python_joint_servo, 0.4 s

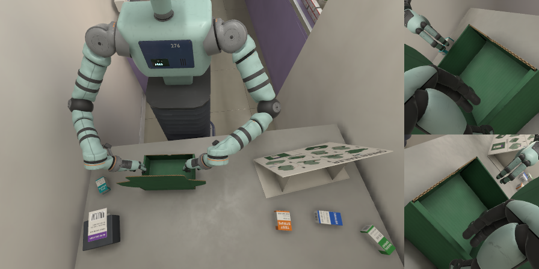R joints 30 40 -30 94 105 -90 -34, 436 -171 905, 6 -1 -100, -3 100 -1, 28, tips 13 19 104, 18 60 106, 3 60 106. L joints 40 40 -48 97 96 -71 -24, 429 81 904, 7 -2 -100, -2 100 -2, 28, tips 13 -19 104, 18 -59 105, 3 -60 105. Torso joints 340. Base. Camera 648 152 1713, -43 -4 -90, -1 100 -4
right.servo_j([0.526, 0.706, -0.521, 1.642, 1.824, -1.563, -0.597])
right.gripper.move(0.028)
right.move_thumb(0.013, 0.019, 0.104)
right.move_index(0.018, 0.060, 0.106)
right.move_middle(0.003, 0.060, 0.106)
left.servo_j([0.695, 0.691, -0.835, 1.691, 1.668, -1.241, -0.423])
left.gripper.move(0.028)
left.move_thumb(0.013, -0.019, 0.104)
left.move_index(0.018, -0.059, 0.105)
left.move_middle(0.003, -0.060, 0.105)
torso.move(0.340)
base.move(0.000, 0.000, 0.000)

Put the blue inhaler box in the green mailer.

right.servo_j([0.528, 0.711, -0.517, 1.639, 1.836, -1.567, -0.602])
right.move_thumb(0.012, 0.020, 0.104)
left.servo_j([0.698, 0.696, -0.831, 1.689, 1.681, -1.244, -0.430])
left.move_index(0.017, -0.059, 0.105)
